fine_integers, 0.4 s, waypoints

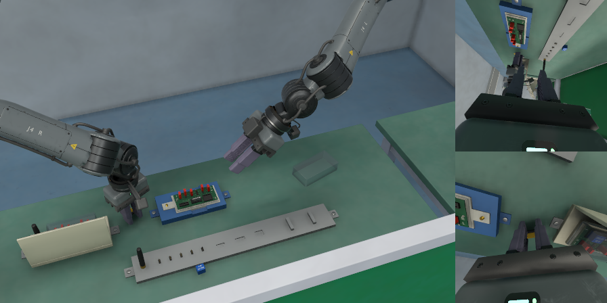R 223 -162 23, 0 0 -100, 46 -89 0, 19. L 280 87 187, 0 -71 -70, 100 0 -1, 30. Base. Camera 999 -158 969, -68 22 -70, 31 95 -1
22269,-16171,2258,-30533,-7370,17,1921,27980,8663,18703,17551,17618,-7371,2964,0,0,0

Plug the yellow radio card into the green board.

23295,-13309,5961,-31283,-448,2619,1635,28003,8680,18707,17552,17619,-7365,2964,-2,5,0
